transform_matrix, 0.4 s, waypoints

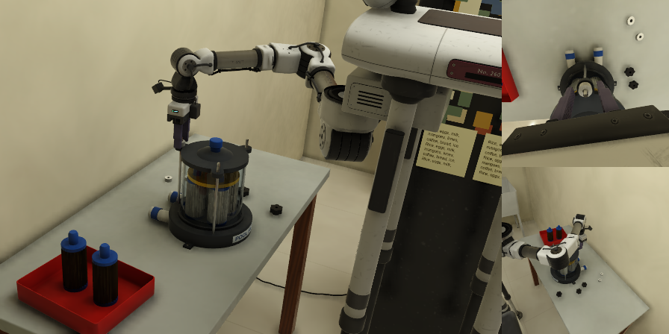R 702 -58 241, 1 -1 -100, 15 -99 1, 42. Base. Camera -6 1224 880, 32 -84 -43, -91 -40 9
matrix: 0.988 0.151 0.015 0.702 0.151 -0.988 -0.011 -0.058 0.013 0.013 -1.000 0.241; gripper: 0.042
base: 0.000 0.000 0.000

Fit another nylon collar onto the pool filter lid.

matrix: 0.988 0.151 0.015 0.709 0.151 -0.988 -0.011 -0.067 0.013 0.013 -1.000 0.274
